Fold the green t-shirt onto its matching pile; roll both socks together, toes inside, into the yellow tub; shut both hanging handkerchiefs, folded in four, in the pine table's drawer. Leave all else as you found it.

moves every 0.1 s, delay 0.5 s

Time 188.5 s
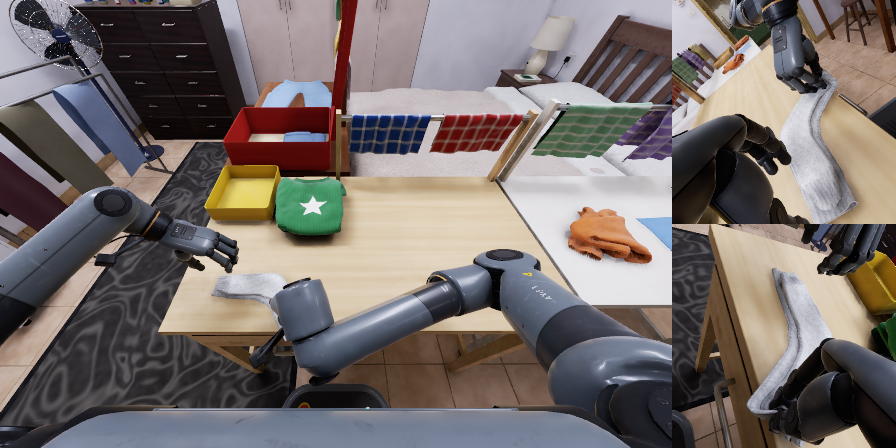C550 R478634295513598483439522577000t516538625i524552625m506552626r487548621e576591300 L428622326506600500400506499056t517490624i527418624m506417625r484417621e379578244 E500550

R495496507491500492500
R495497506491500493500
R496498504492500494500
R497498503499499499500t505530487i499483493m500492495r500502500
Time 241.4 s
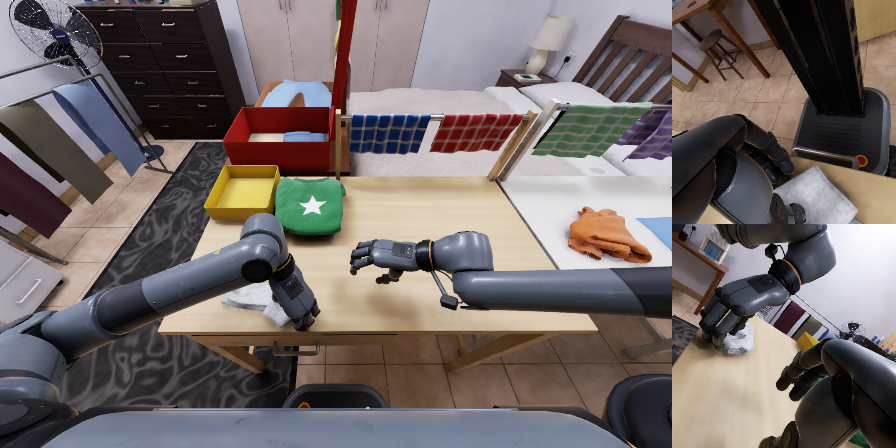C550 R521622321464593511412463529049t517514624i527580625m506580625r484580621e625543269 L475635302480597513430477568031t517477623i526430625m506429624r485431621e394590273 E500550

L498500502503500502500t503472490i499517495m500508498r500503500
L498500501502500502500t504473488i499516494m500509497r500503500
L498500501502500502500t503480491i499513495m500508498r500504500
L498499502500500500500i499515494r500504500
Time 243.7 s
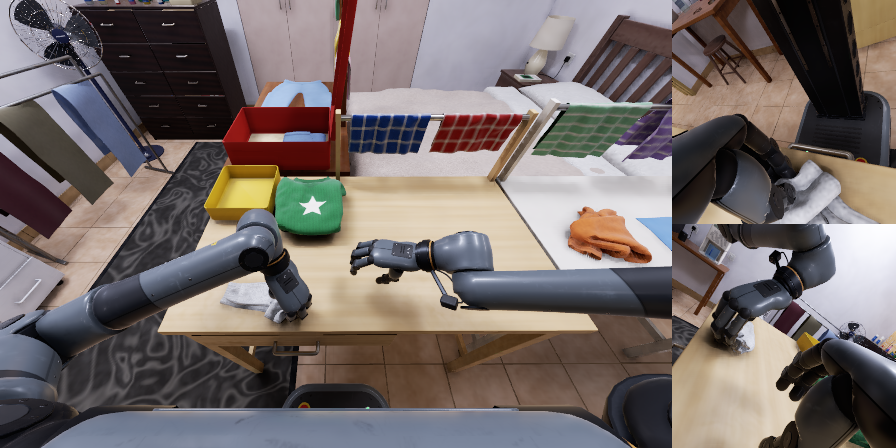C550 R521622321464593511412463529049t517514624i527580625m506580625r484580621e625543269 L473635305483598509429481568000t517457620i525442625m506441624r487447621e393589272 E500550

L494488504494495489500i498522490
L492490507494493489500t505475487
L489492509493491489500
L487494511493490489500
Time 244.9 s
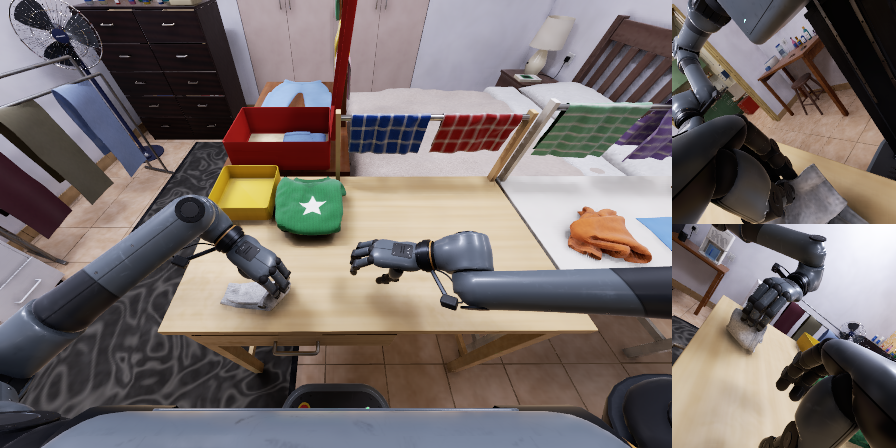C550 R521622321464593511412463529049t517514624i527580625m506580625r484580621e625543269 L465624312527595487416530545000t516456621i524442625m506440625r487449621e386588259 E500550

L496501500498497496500
L492502500497493492500
L489503500497492490500
L487503501497492490500
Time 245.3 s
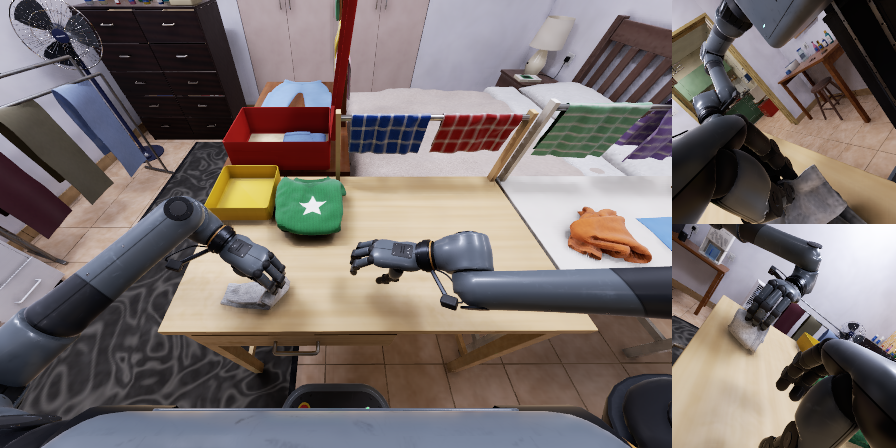C550 R521622321464593511412463529049t517514624i527580625m506580625r484580621e625543269 L464624313535593485415538538000t516456621i524442625m506441625r487449621e386588256 E500550

L486504502496492490500
L487505502496492490500m500512494
L488506501498493491500
L490508500499495493500
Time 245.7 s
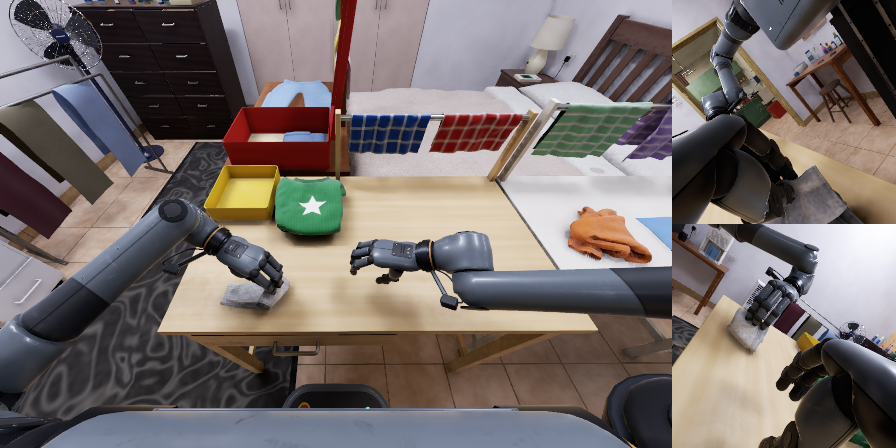C550 R521622321464593511412463529049t517514624i527580625m506580625r484580621e625543269 L463624313541590485416543533000t516456621i524442625m506441625r487449621e386589253 E500550

L491509500499496493500t506475487
L492509501498495493500
L494508501498495494500
L495506501499496495500
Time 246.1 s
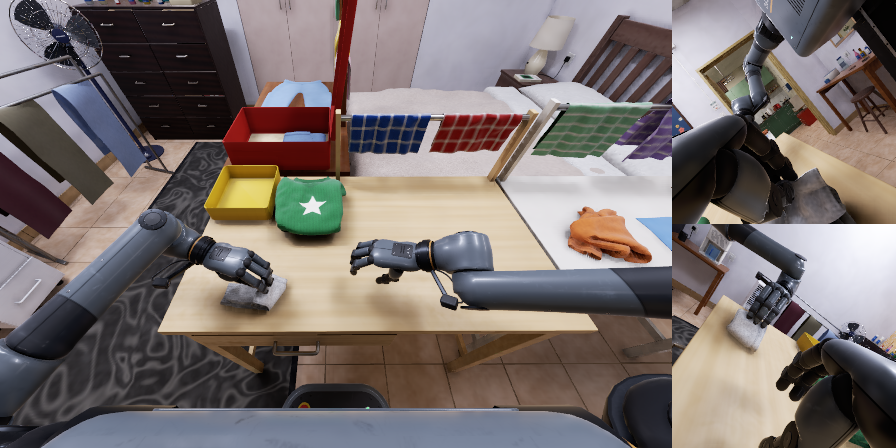C550 R521622321464593511412463529049t517514624i527580625m506580625r484580621e625543269 L457626314556582486421557520000t515456621i524443625m506441625r487449621e386592246 E500550

L497502500500498502500t505482492i499517493m500510496r500499500
L499500500500500510500t503497499i499507497m500505498r500495500
R500500500 L500499500500501514500t502508503i500500499m500502499r499492500
L499499501501501515500t502510503i500498499m500501499r499493500
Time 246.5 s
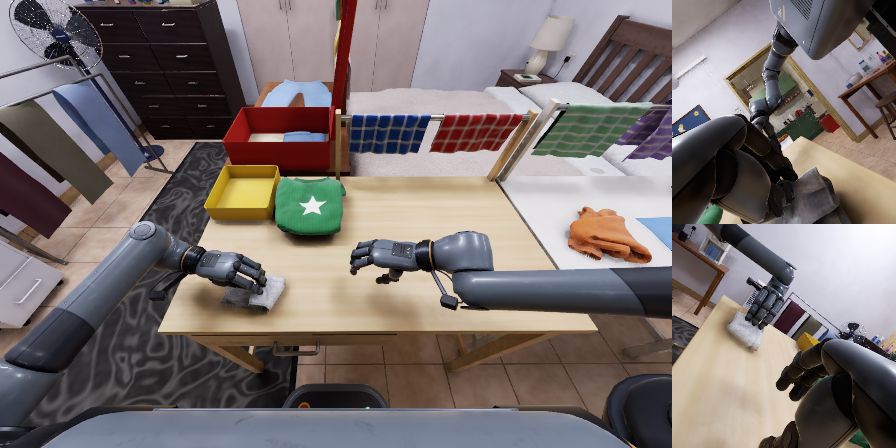C550 R521622321464593511412463529049t517514624i527580625m506580625r484580621e625543269 L453629314566575490426567512000t515456621i524443625m506441625r487449621e388595241 E500550

L499499501501501515500t501510502i500497500m500499499r500495500
L499499500500501515500i500497500
L499499500500501514500t500503500i500497500m500497500r500497500
L499499500501501514500m500497500r500497500
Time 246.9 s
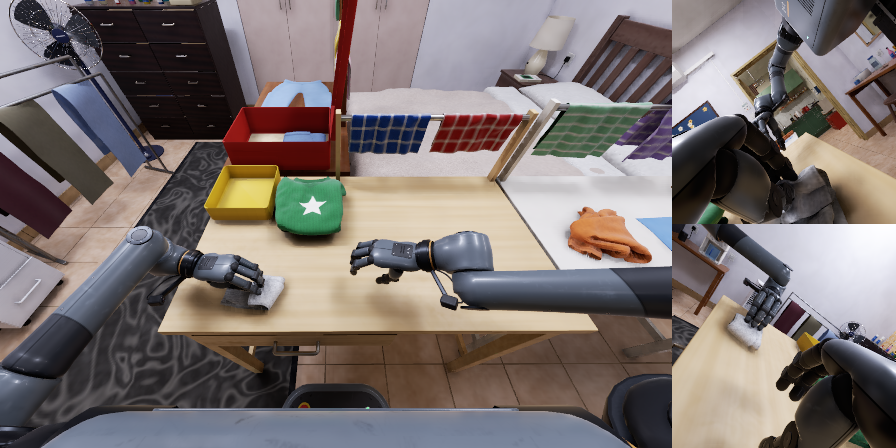C550 R521622321464593511412463529049t517514624i527580625m506580625r484580621e625543269 L452630315564577491424564509000t515456621i524443625m506441626r487448621e388594240 E500550

L499500500501500515500t500502500i500496500m500496500r500496500
L499500500501500515500e492483507
L499500500502500514500t500504500i500496500m500496500r500496500
L499500500502500514500i500498500m500498500r500498500
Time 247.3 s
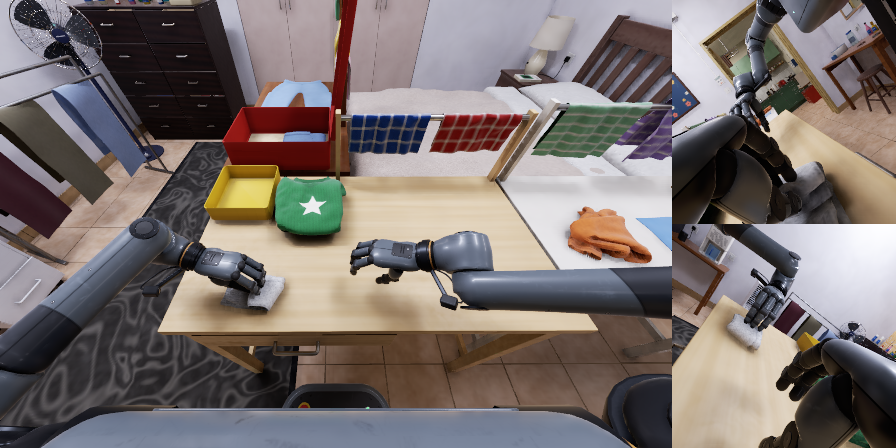C550 R521622321464593511412463529049t517514624i527580625m506580625r484580621e625543269 L451631315544589491411545511011t517468624i525440625m506441624r486440621e384588242 E500550

L499500500502500515500t500505500i500496500m500495500r500495500
L499500500502500514500
L500500500502500508500i500497500
hold
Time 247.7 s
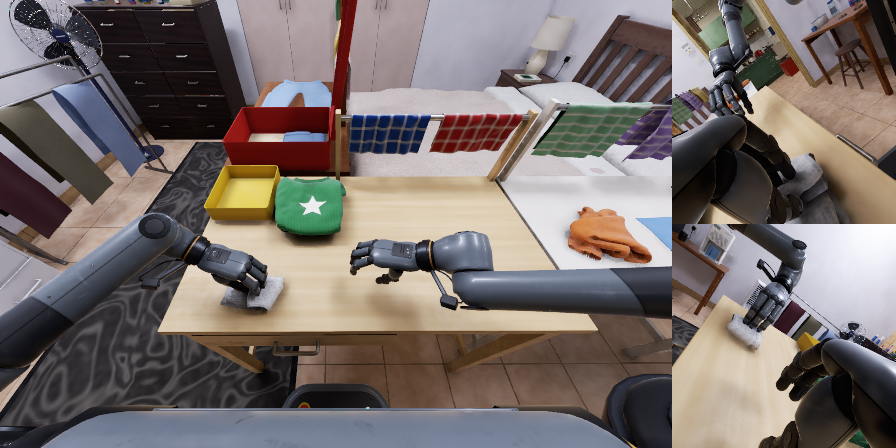C550 R521622321464593511412463529049t517514624i527580625m506580625r484580621e625543269 L450631315523597492404524512017t517470624i525436624m506436624r486436621e381582245 E500550

L499500500500500500500
hold
L500500500
hold
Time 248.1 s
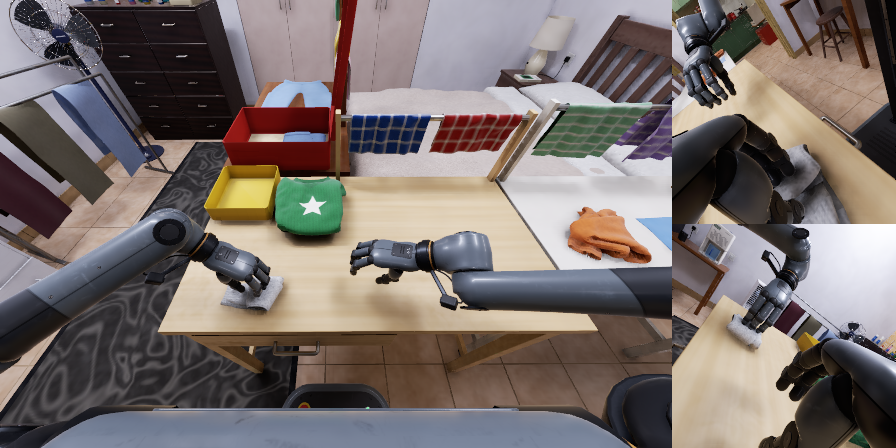C550 R521622321464593511412463529049t517514624i527580625m506580625r484580621e625543269 L449631315502600495401502512026t517474624i525432624m506432624r485432621e379577249 E500550

hold
L500494499
L500488500
L500485500
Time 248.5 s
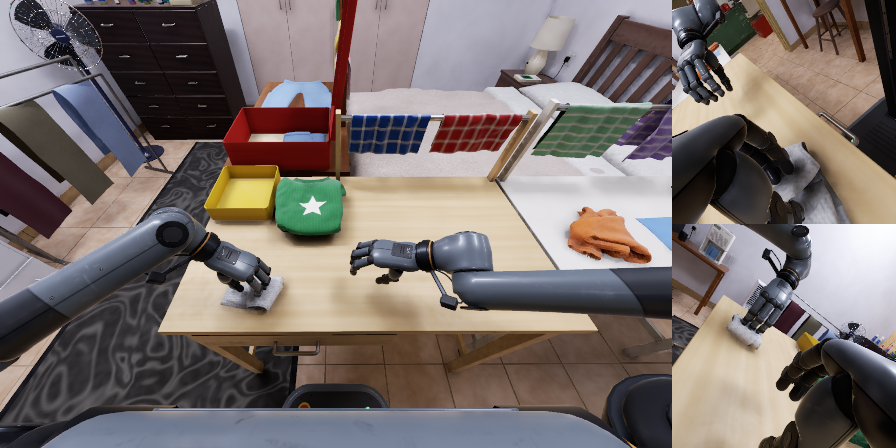C550 R521622321464593511412463529049t517514624i527580625m506580625r484580621e625543269 L449631315500600495401500512028t517475624i526431624m506431624r485431621e379576249 E500550

L501484500t500502500i500499500m500499500r500499500
L505489498500501502500
L510495496500502504500t500502500i500498500m500498500r500498500
L518498494500502505500t500502500
L524498493501501505500t500502500i500498500m500498500r500498500
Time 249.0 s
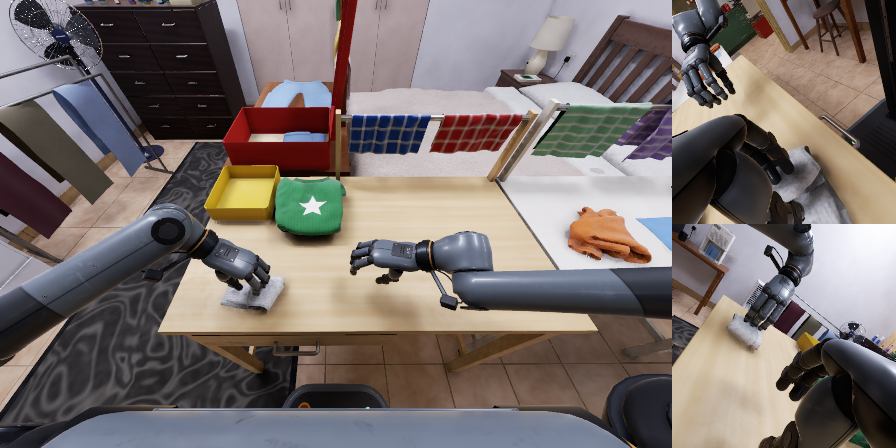C550 R521622321464593511412463529049t517514624i527580625m506580625r484580621e625543269 L449628315500600495401500512028t517475624i526431624m506431624r485431621e378575249 E500550

L527498491501502504500t500502500i500498500m500498500r500498500
L526498491501502504500t500502500i500498500m500498500r500498500
L520499493501502504500t500502500i500498500m500498500r500498500
L513499496501501504500
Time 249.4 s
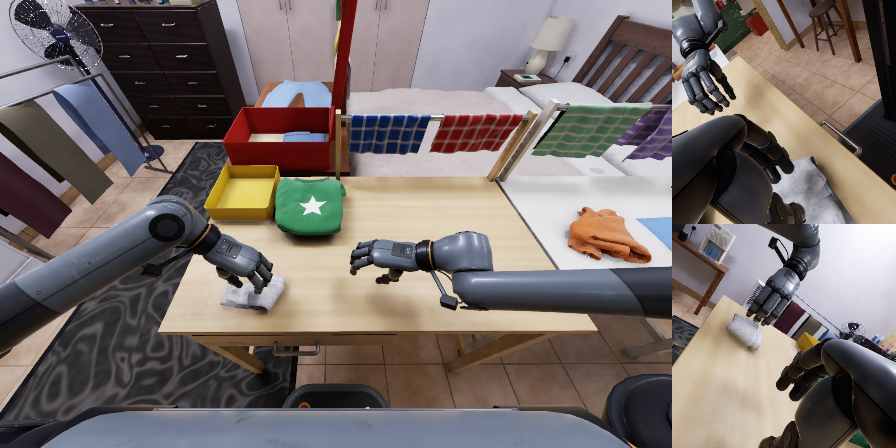C550 R521622321464593511412463529049t517514624i527580625m506580625r484580621e625543269 L452624314495600495401496514031t517477624i526429624m506429624r485429621e378574251 E500550

L507499498
hold
L500500499500500500500
hold
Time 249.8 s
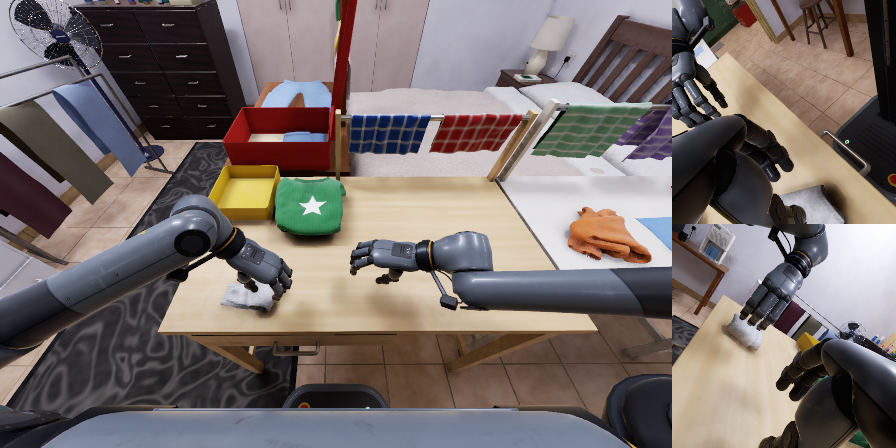C550 R521622321464593511412463529049t517514624i527580625m506580625r484580621e625543269 L463623310488599497402489516036t517479624i526427624m506427624r485427621e380577258 E500550

L500501501
L500505502500501502500
L501510503501502505500
L501513506501503506500
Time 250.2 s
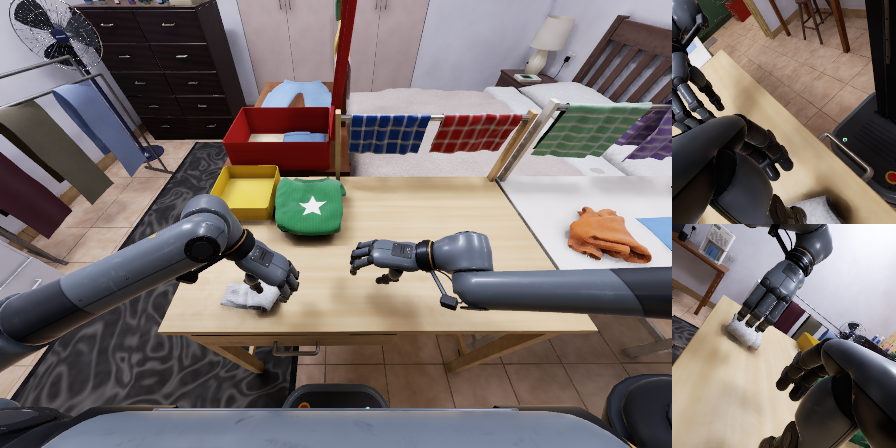C550 R521623321464593511412463529049t517514624i527580625m506580625r484580621e625543269 L465623310485599498402486517038t517480624i526426625m506426624r485426621e382578261 E500550

L502515507501503505500
L502517507501502505500
L501517506502502505500i500501500m500501500r500501500
L501514505502502505500
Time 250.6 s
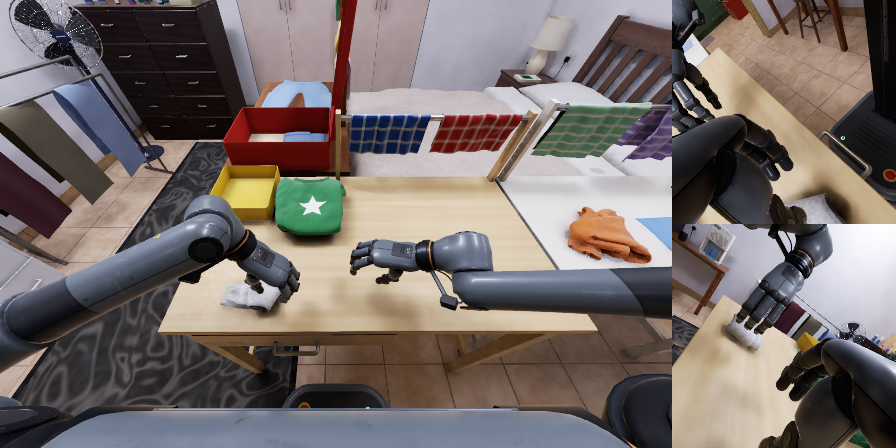C550 R521622321464593511412463529049t517514624i527580625m506580625r484580621e625543269 L465625310483598498403483518038t517480624i526426625m506426624r485426621e382578262 E500550

L501510504501502505500t500497500i500502500m500502500r500503500
L500506503501502505500t500495499i500501500m500501500r500505500
L498502501501501504500t501487497i500505499m500503499r500505500
L497501501501500503500t500497500i500504500m500504500r500503500
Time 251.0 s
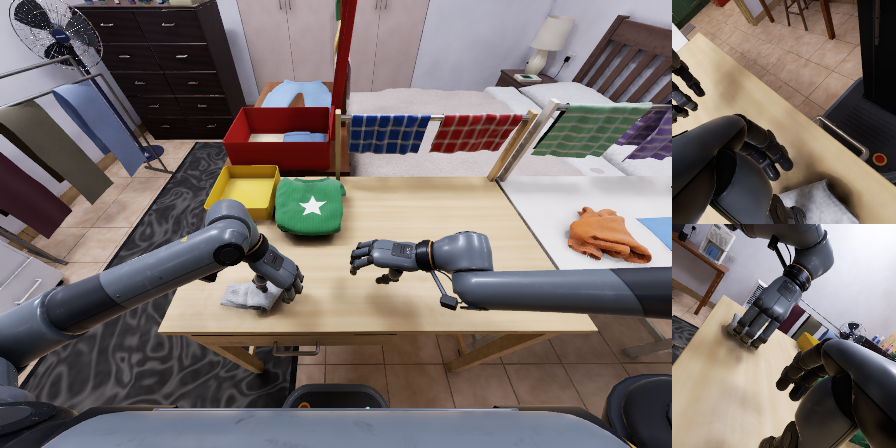C550 R521622321464593511412463529049t517514624i527580625m506580625r484580621e625543269 L466632313474597500406475521038t517480624i526426625m506426624r485426621e385582267 E500550

L497501500501500503500t500495500m500502500r500502500
L498500500501500503500t501486496i499508498m500505499r500503500
L498500500501500504500t503472489i499516495m500509497r500504500
L498500500501500504500t503472488i499516495m500510497
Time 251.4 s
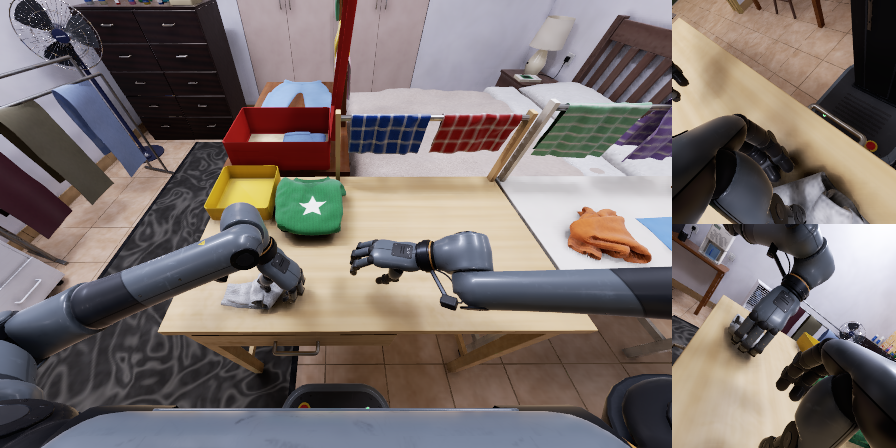C550 R521622321464593511412463529049t517514624i527580625m506580625r484580621e625543269 L466635315467594503408467523033t517477623i526428624m506428624r485430621e388584270 E500550

L498500501501500503500t503481492i499512496m500507498r500503500
L497499501500500499500i499513496m500506499r500503500
L496499501499500495500t503483493i499514496m500507499r500504500
L495498501499500493500t503482492i499516495m500508498r500504500
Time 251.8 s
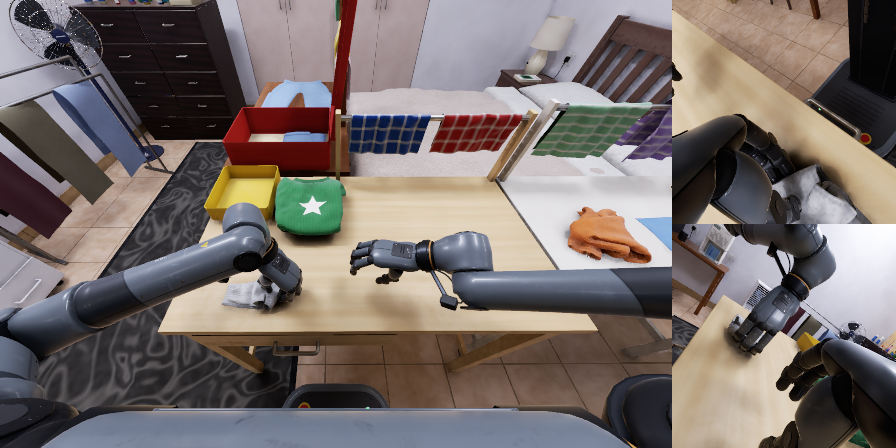C550 R521623321464593511412463529049t517514624i527580625m506580625r484580621e625543269 L464635315463593504410463523014t517465621i525436623m506433623r486433621e388584271 E500550

L494498501498500493500t503481491i499517494m500508497r500504500
L494499501498500492500t503480490m500509497
L494499502498500492500i499518493r500502500
L496499501498500495500
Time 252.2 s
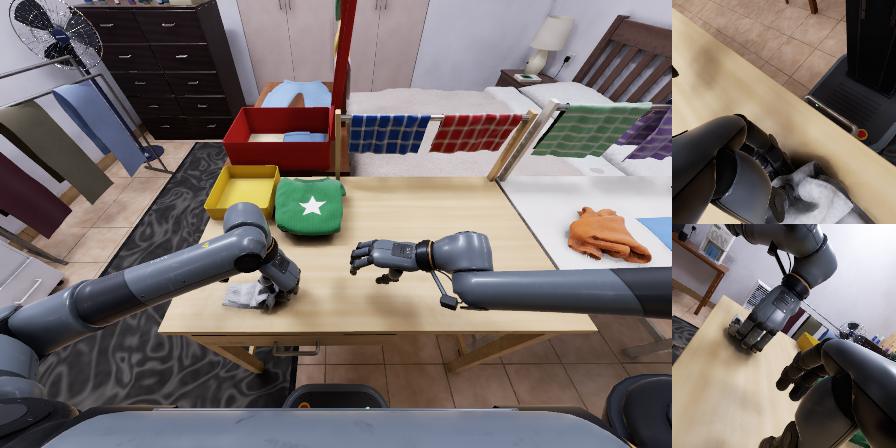C550 R521623321464593511412463529049t517514624i527580625m506580625r484580621e625543269 L463635315461592505411461523002t518457619i525438623m506438623r486438621e388583272 E500550

Lt503479490m500509497r500502500
hold
L500500500500500499500i498519493m500510496
L498497499500499494500t504478489r500501500
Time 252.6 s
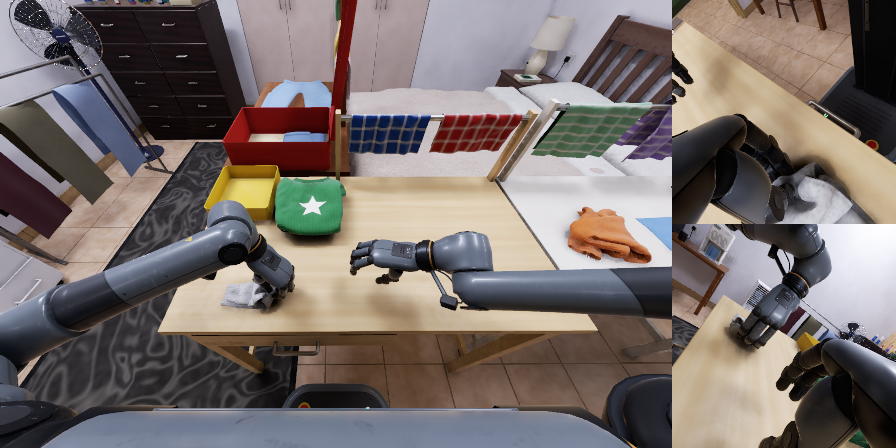C550 R521622321464593511412463529049t517514624i527580625m506580625r484580621e625543269 L461634316472596502407473523001t517456619i525439624m506439624r486442621e385581267 E500550

L496494497499498488500
L495490495499498486500i498519492m500510496r500501500
L494488495499498485500t504477489m500511496r500501500
L493487495499498485500i498520492
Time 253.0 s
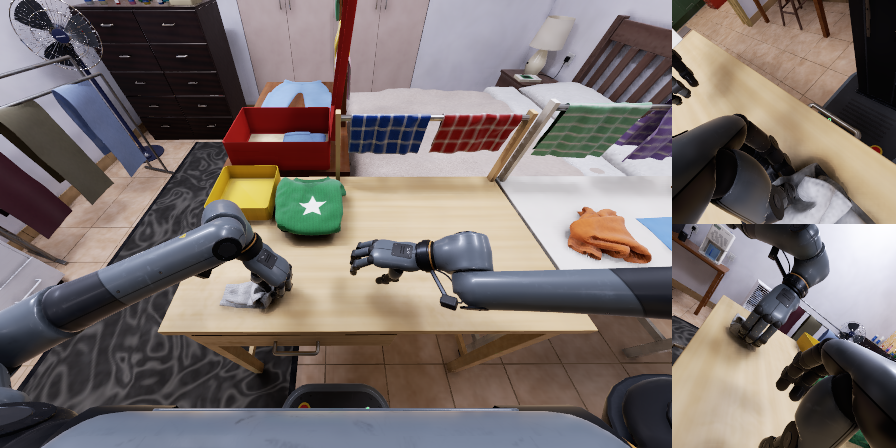C550 R521622321464593511412463529049t517514624i527580625m506580625r484580621e625543269 L461634316475597501406476524001t517456620i525439624m506439624r487444621e384581266 E500550

L492488497499498486500r500501500
L490490499498497486500t504477488i498521492m500512495r500502500
L486492502498497487500
L483493504498497487500t504477488
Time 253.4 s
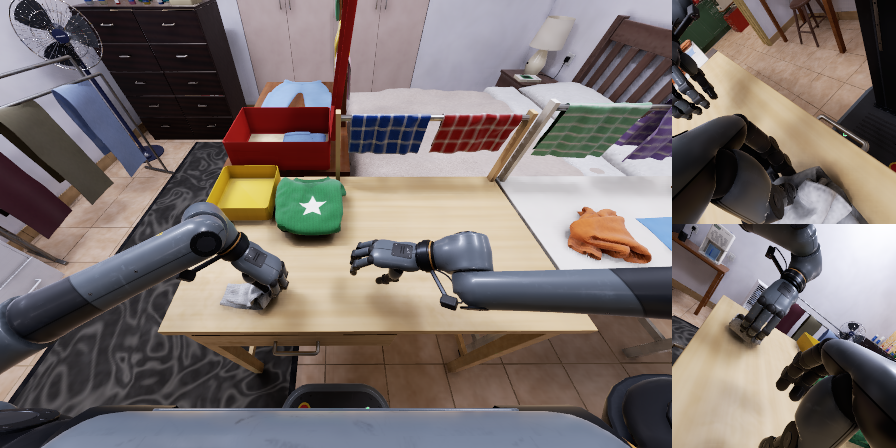C550 R521622321464593511412463529049t517514624i527580625m506580625r484580621e625543269 L460631315492600500403493521000t517456620i525439625m506439624r487444621e381578259 E500550

L482494504497497487500t504476488i498522491
L485496504497497488500r500501500
L489498503498498489500m500513495
L494499501499499493500m500513494
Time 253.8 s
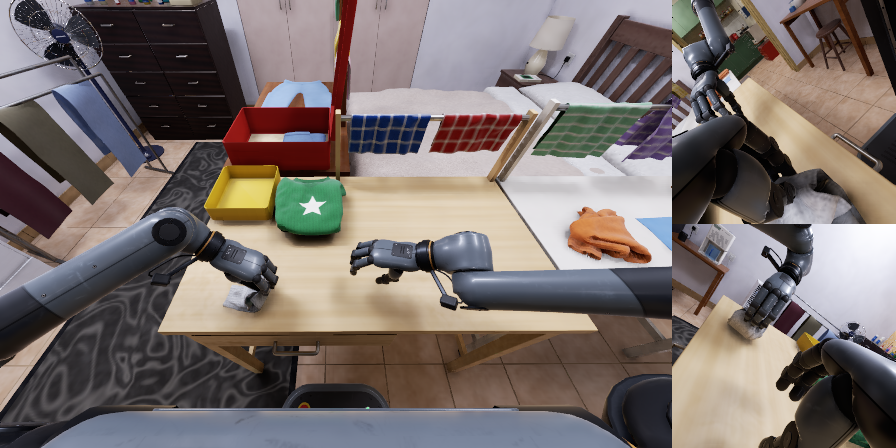C550 R521622321464593511412463529049t517514624i527580625m506580625r484580621e625543269 L456626314515599498403515518000t517455620i525439625m506439625r487446621e378575250 E500550

Lt504476487r500501500
L500500500i498523490
hold
hold
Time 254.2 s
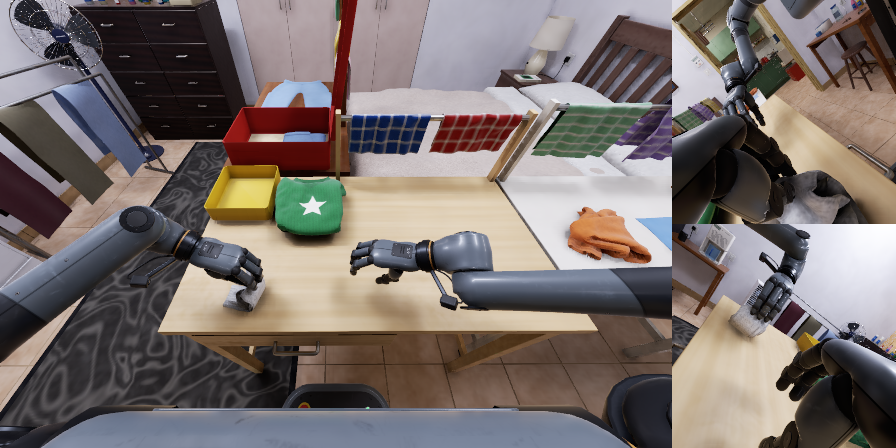C550 R521622321464593511412463529049t517514624i527580625m506580625r484580621e625543269 L450623315533594496407534513000t517455620i525439625m506439626r487447621e378577243 E500550

hold
hold
hold
hold
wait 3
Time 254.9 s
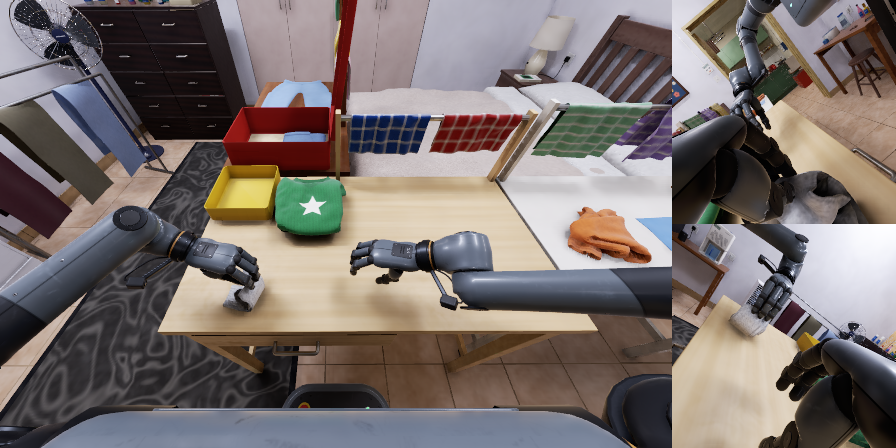C550 R521622321464593511412463529049t517514624i527580625m506580625r484580621e625543269 L449623315537593496408537512000t517455620i525439625m506439626r487448621e379578242 E500550

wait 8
L497501500499499495500
L493502500499499491500
L489503500499499490500
L487503501499498489500
L487503501499498489500e504508496
L488504501499499490500
L489505501498500491500
L491506501499500493500
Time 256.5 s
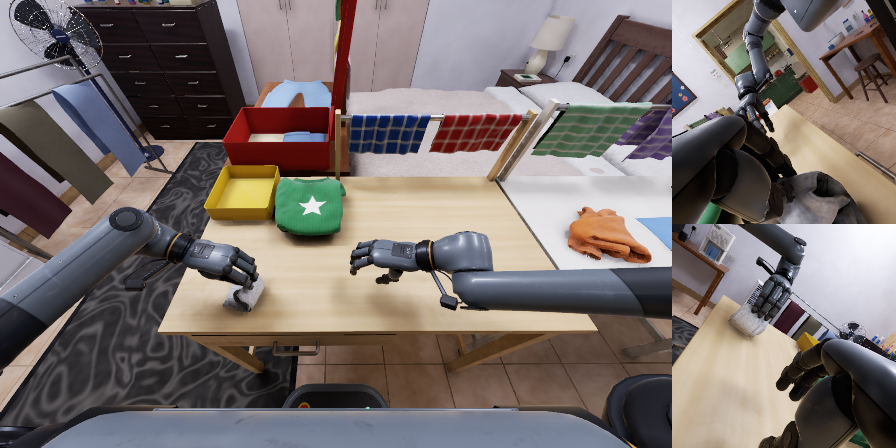C550 R521623321464593511412463529049t517514624i527580625m506580625r484580621e625543269 L448623315543590495411544511000t517455620i525439625m506439626r487448621e380580241 E500550

L492507501499500494500
L492508500499500493500
L494507500499500493500m500514494
L496505500500500495500i498522491m500513494
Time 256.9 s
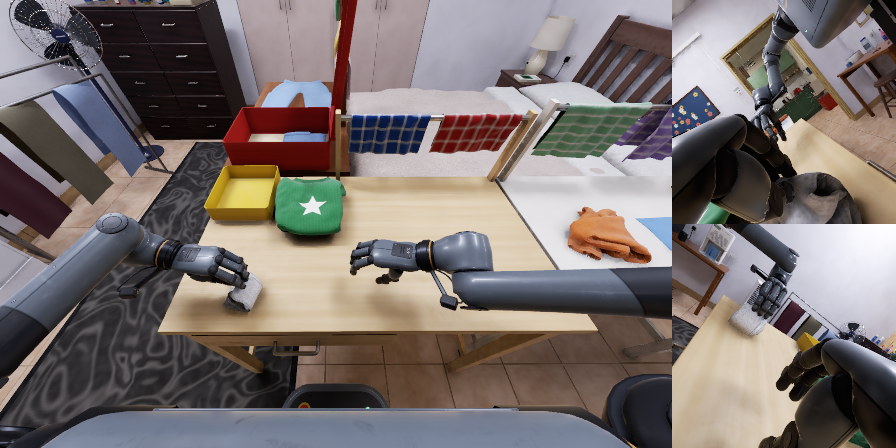C550 R521622321464593511412463529049t517514624i527580625m506580625r484580621e625543269 L443624316557582495419558508000t516455620i525439625m506439626r487448621e382584239 E500550

L498502500500500503500t503483493i499518493m500511495r500499500
L499500500500501511500t502498500i499509497m500506497r500496500
L499499500500501515500t501509503i500503499m500503498r499494500
L499499500500501515500t500511502i500501499m500501498r499494500
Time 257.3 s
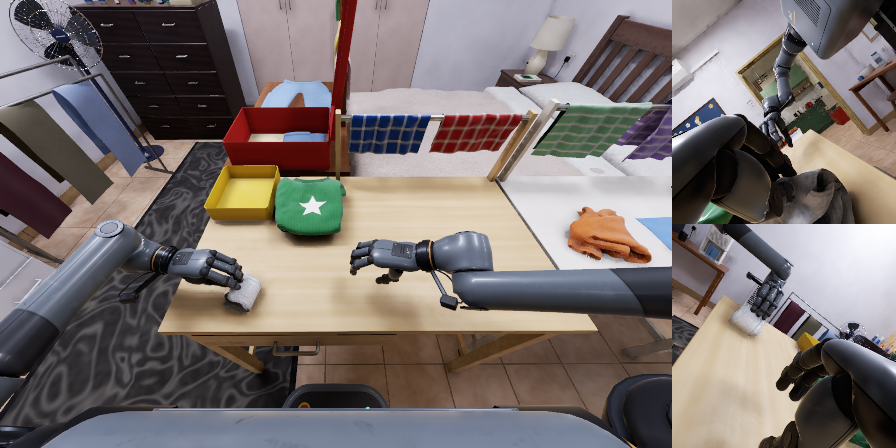C550 R521622321464593511412463529049t517514624i527580625m506580625r484580621e625543269 L439627316566575494426567507000t516455620i525439625m506439626r487448621e384589239 E500550

L499500500499501515500t500510501i500499499m500499499r500495500e490481503
L500500500499501515500t500507501i500498500m500498500
L500499500500501514500t500503500i500497500m500497500r500497500
L500499500500501514500t500502500i500496500m500496500r500496500
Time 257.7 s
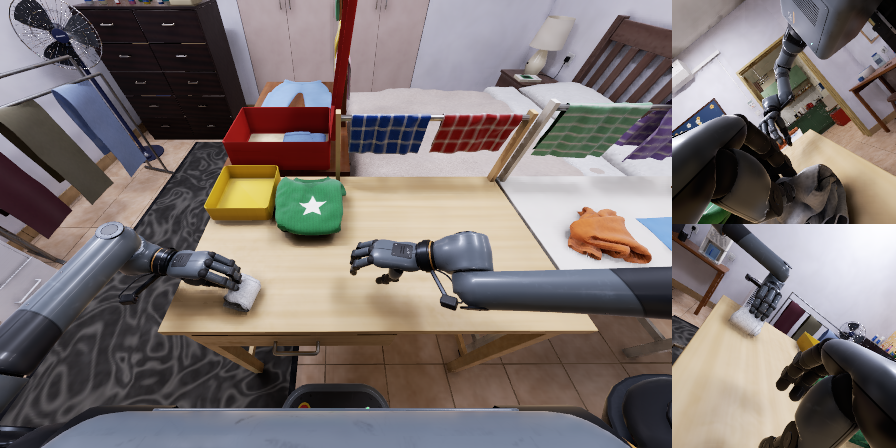C550 R521622321464593511412463529049t517514624i527580625m506580625r484580621e625543269 L438628316564577494423564507000t516456621i525440625m506440626r487447621e384588240 E500550

L499500500501500514500t500503500i500495500m500495500r500495500
L498501500501500513500t500502500i500497500m500497500r500497500
L498501500501500513500t500505500i500495500m500495500r500495500
L498501501502500513500t500503500i500497500m500497500r500497500
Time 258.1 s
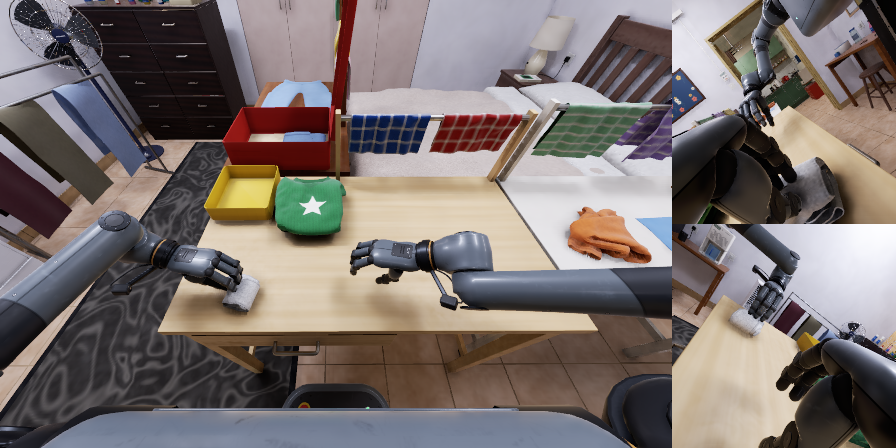C550 R521622321464593511412463529049t517514624i527580625m506580625r484580621e625543269 L437629316544589492411545508011t517468623i525440624m506440624r486440621e380581241 E500550

L498502500501500512500t500506500i501494500m500494500r499494500
L499502500501500511500
L499501500501500507500
hold
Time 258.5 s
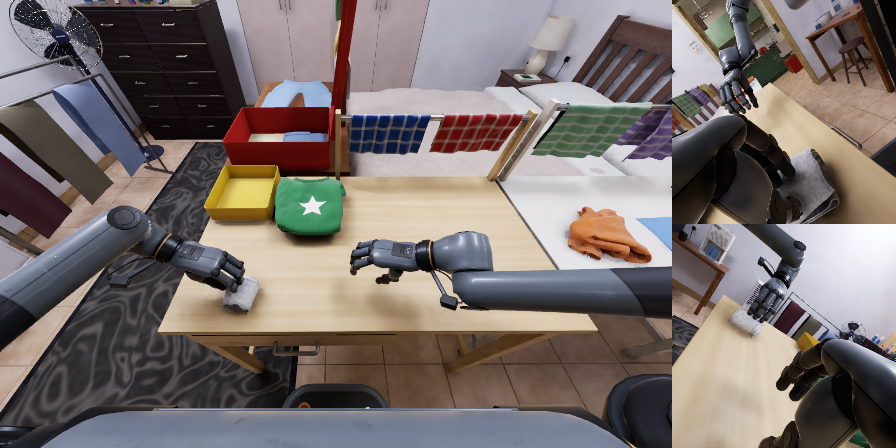C550 R521622321464593511412463529049t517514624i527580625m506580625r484580621e625543269 L436629316524597492404525509019t517471624i525435624m506435624r486435621e378574242 E500550

hold
hold
hold
L499503500500500494500
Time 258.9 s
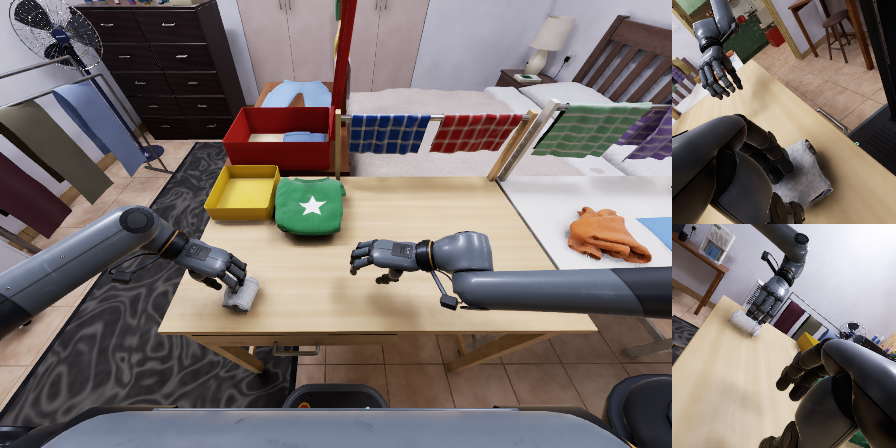C550 R521622321464593511412463529049t517514624i527580625m506580625r484580621e625543269 L435630316506600494401506509030t517476623i526430624m506429624r485429621e376569244 E500550

L499506500499500488500e503511496
L498509500498500485500e504515496
R499500500 L498510500499500485500
L499509500499500485500
L499508500498500486500t500498500i500501500m500502500r500503500
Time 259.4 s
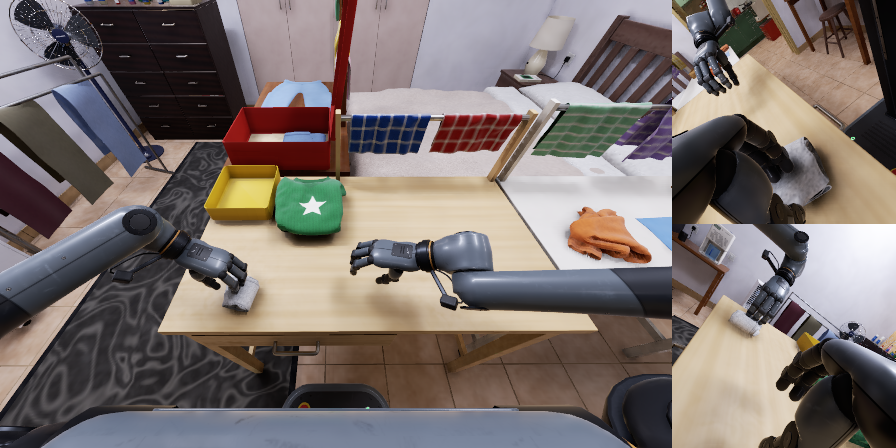C550 R521622321464593511412463529049t517514624i527580625m506580625r484580621e625543269 L435630316504600495400504509033t517478623i526429624m506428624r485428621e376569244 E500550

L500505500499500490500t500496499m500500501r500505500
L502503500500500495500t501489498i500505499m500502500
L503503500499500497500t502478494i499511498m500505499
L503502500499500497500t503469488i499517495m500509497r500502500
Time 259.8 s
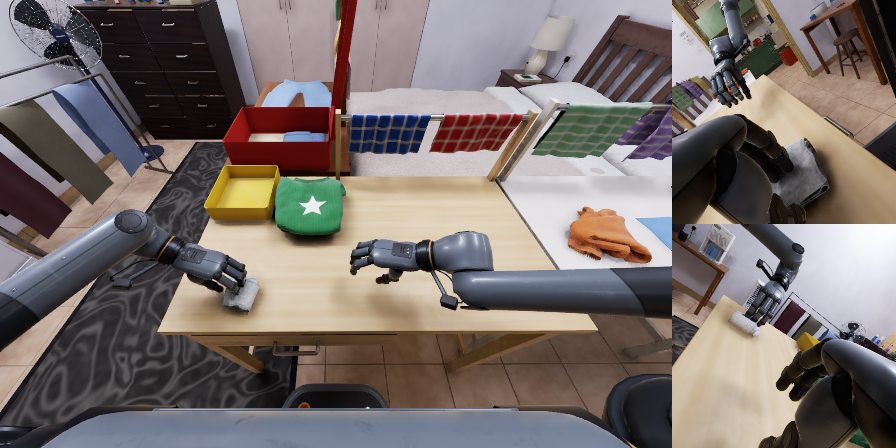C550 R521622321464593511412463529049t517514624i527580625m506580625r484580621e625543269 L435633316524597493404525509032t517478623i526429624m506429624r485428621e378575243 E500550

L502502500500500497500t503475490i499515496m500508498r500503500
L501502500500500497500i499512496m500507498r500504500
L502502500499500497500t503485493i499513496m500506499r500504500
L503501500t503484492i499515495m500507498r500504500
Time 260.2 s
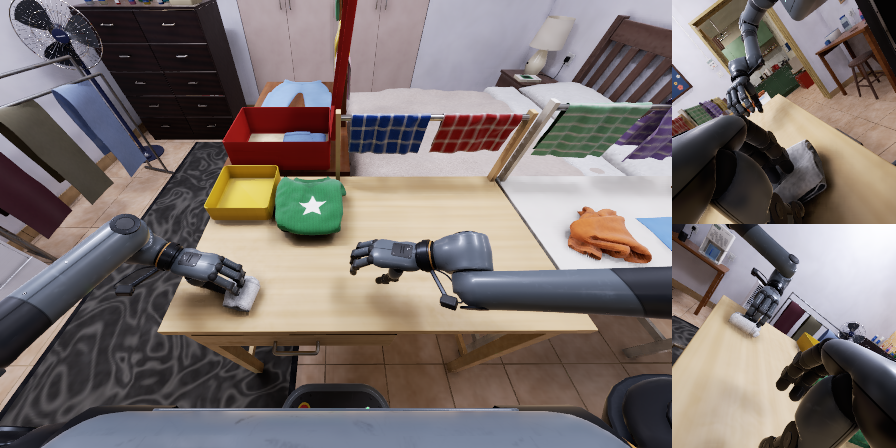C550 R521622321464593511412463529049t517514624i527580625m506580625r484580621e625543269 L435635316539592492409540508026t517473623i526430624m506430624r486432621e380581242 E500550

L503500500500500504500t503483492m500507498
L504499500501500510500i499516495m500507498r500503500
L505499499501500513500t503482491m500507498
L505499499501500514500i499517494m500508498r500502500
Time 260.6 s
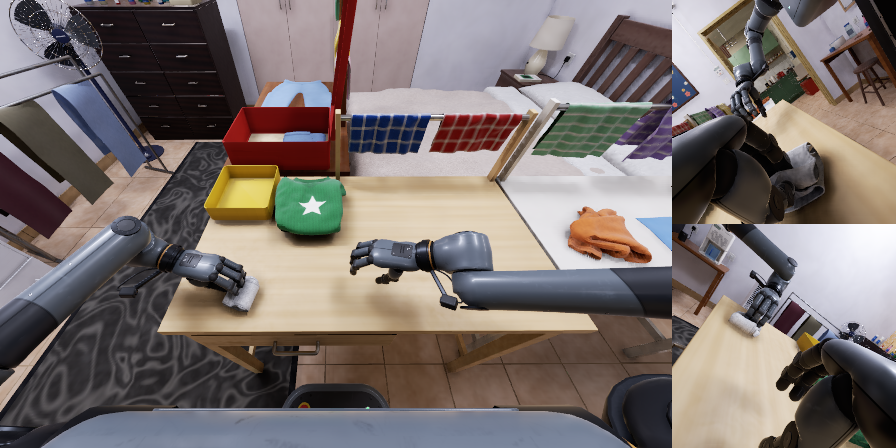C550 R521622321464593511412463529049t517514624i527580625m506580625r484580621e625543269 L436635316544589491411545508001t518455618i525438623m506437622r486436621e381583242 E500550

L504499499501500514500t503481491
L503500500501500513500i499517494m500508498r500502500
L502501500501500509500t503480490
Lt503479489i499518493m500508497e498493501
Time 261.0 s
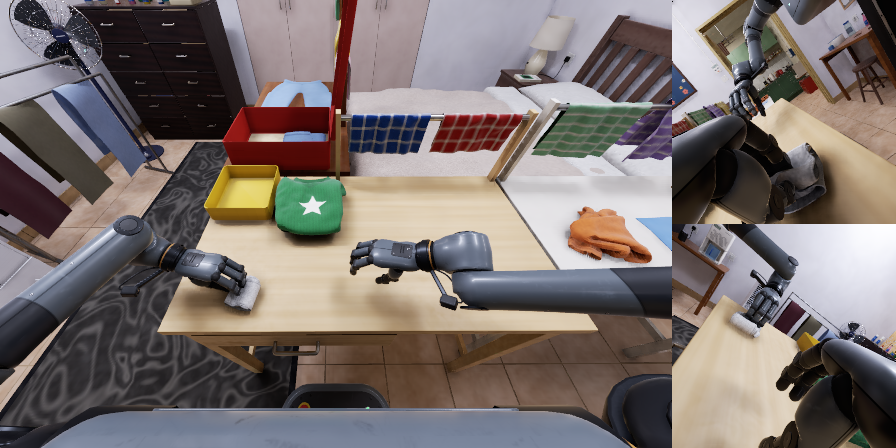C550 R521622321464593511412463529049t517514624i527580625m506580625r484580621e625543269 L437635316540591491409540508000t518454619i525438623m506438623r486440621e381582242 E500550

Lm500508497r500501500
L500501500
L501497500501500503500
L502493499502500505500
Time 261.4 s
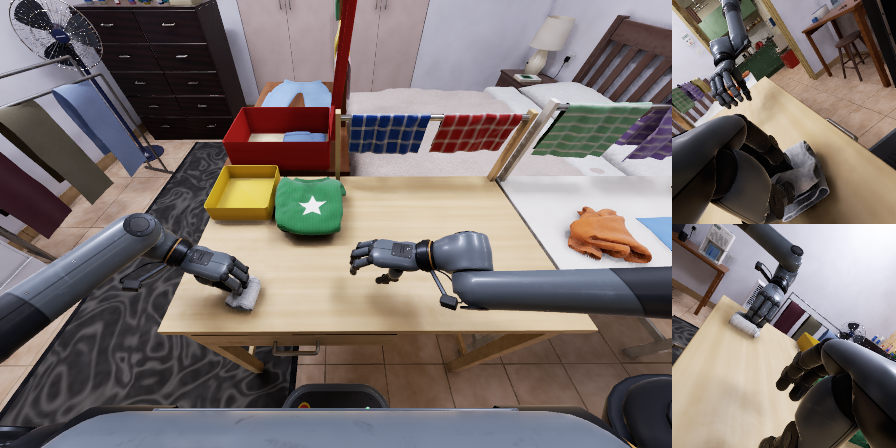C550 R521622321464593511412463529049t517514624i527580625m506580625r484580621e625543269 L438634316521597493403522509000t517455619i525439624m506440623r486442621e378576244 E500550

L503488499502500505500t504478489
L503483500501500505500r500501500
L503481501501500505500m500509497
L503481501502500505500i498519493
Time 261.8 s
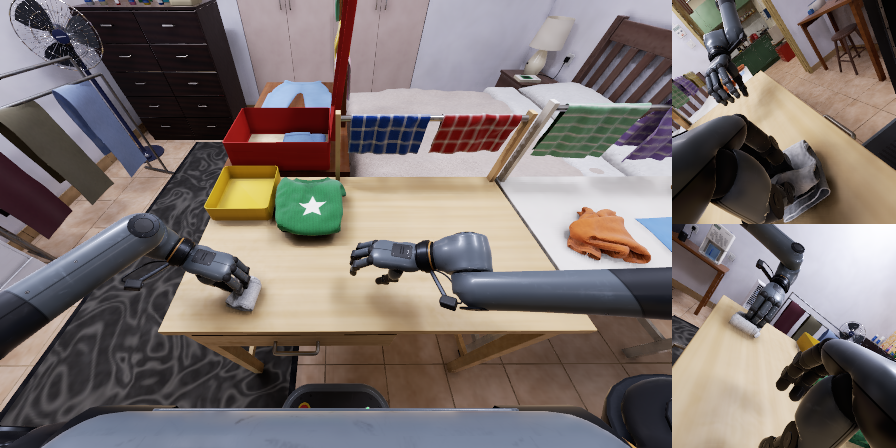C550 R521623321464593511412463529049t517514624i527580625m506580625r484580621e625544269 L439634316519598493402519509000t517455620i525439624m506440623r487443621e378575244 E500550

L504481500502500505500t504478489m500509496
L503482499502500504500m500509496r500501500
L502485500502500504500t504476488m500510496
L502489500501500504500i498519492r500501500
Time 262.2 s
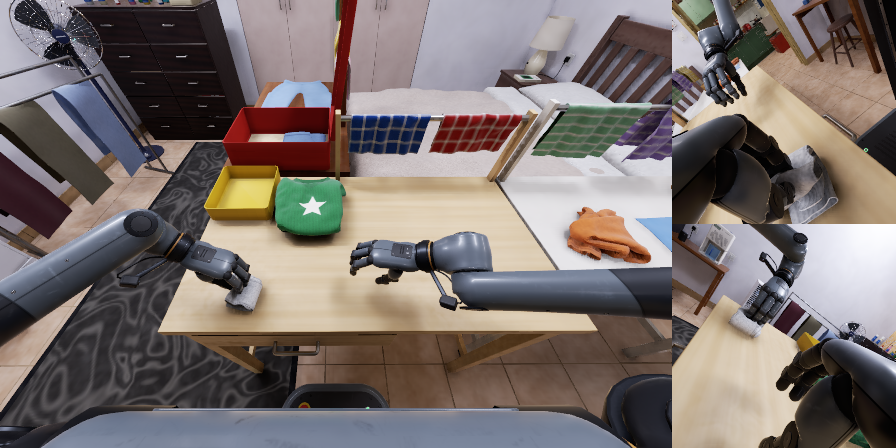C550 R521623321464593511412463529049t517514624i527580625m506580625r484580621e625544269 L439629316512599495401512509000t517455620i525439624m506440624r487443621e376570244 E500550

L502494500501500503500
Li498520492r500501500
Lt504476487
hold
